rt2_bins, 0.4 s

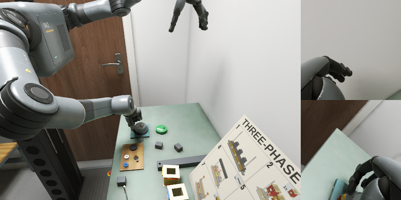R 396 -70 37, 11 0 -99, 18 98 2, 6, tips 18 29 108, 25 59 110, 6 45 64, -14 43 57. L 631 -109 485, 0 -1 -100, -100 0 0, 96, tips 17 13 122, 29 -106 123, 6 -107 125, -18 -107 121. Camera 450 -728 550, 4 87 -49, 100 -8 -6

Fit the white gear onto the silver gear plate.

0 128 128 134 128 128 128 222 128 126 128 128 131 128 128 128 128 128 128 128 128 128 128 128 128 128 0 128 128 128 128 128 128 128 128 128 128 128 128
